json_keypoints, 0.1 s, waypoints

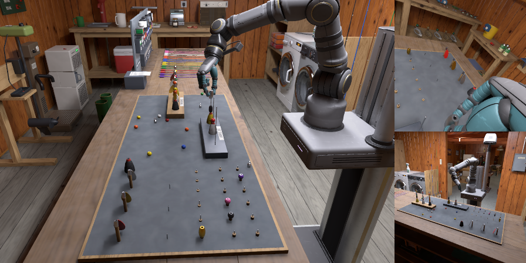R 475 27 217, -18 25 -95, 81 58 0, 4, tips 13 27 105, 13 52 106, 5 37 59. Base. Camera 572 907 535, -5 -88 -46, -100 6 0
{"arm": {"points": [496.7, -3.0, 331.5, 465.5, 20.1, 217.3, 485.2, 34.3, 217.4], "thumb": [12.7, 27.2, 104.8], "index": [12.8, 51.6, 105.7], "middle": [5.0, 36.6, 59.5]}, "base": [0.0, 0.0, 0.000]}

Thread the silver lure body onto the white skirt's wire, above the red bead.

{"arm": {"points": [481.8, -55.3, 326.7, 452.3, -31.0, 212.5, 468.7, -19.4, 212.5], "thumb": [13.0, 30.6, 104.0], "index": [13.0, 49.0, 105.6], "middle": [5.0, 36.5, 59.2]}, "base": [0.0, -0.1, 0.000]}
